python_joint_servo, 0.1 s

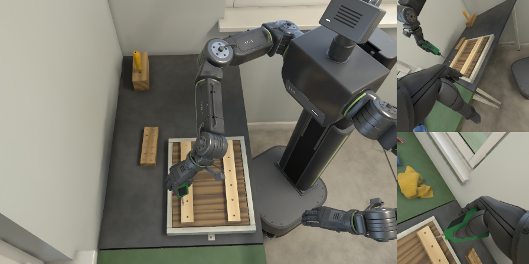R joints 104 3 -108 68 72 -70 78, 639 34 1051, 0 -2 -100, 99 -14 0, 35, tips 9 17 107, 20 65 109, 1 66 110, -15 64 105, -27 46 93. L joints 116 108 -112 128 109 -68 -42, 332 343 1017, 0 0 -100, -50 87 0, 81, tips 13 10 103, 18 -89 104, 3 -90 105, -11 -90 102, -24 -88 86. Torso joints 746. Base. Camera 808 406 1993, -28 -46 -84, -85 53 0
right.servo_j([1.814, 0.056, -1.890, 1.181, 1.262, -1.217, 1.368])
right.gripper.move(0.035)
right.move_thumb(0.009, 0.017, 0.107)
right.move_index(0.020, 0.065, 0.109)
right.move_middle(0.001, 0.066, 0.110)
right.move_ring(-0.015, 0.064, 0.105)
right.move_little(-0.027, 0.046, 0.093)
left.servo_j([2.016, 1.892, -1.962, 2.242, 1.905, -1.179, -0.739])
left.gripper.move(0.081)
left.move_thumb(0.013, 0.010, 0.103)
left.move_index(0.018, -0.089, 0.104)
left.move_middle(0.003, -0.090, 0.105)
left.move_ring(-0.011, -0.090, 0.102)
left.move_little(-0.024, -0.088, 0.086)
torso.move(0.746)
base.move(0.000, 0.000, 0.000)

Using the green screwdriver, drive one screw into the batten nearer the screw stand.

right.servo_j([1.748, -0.052, -1.833, 1.040, 1.212, -1.225, 1.320])
right.gripper.move(0.021)
right.move_thumb(0.005, 0.054, 0.096)
right.move_index(0.019, 0.056, 0.108)
right.move_middle(0.002, 0.053, 0.107)
right.move_ring(-0.012, 0.049, 0.102)
right.move_little(-0.024, 0.044, 0.093)
left.servo_j([2.016, 1.891, -1.961, 2.244, 1.905, -1.179, -0.735])
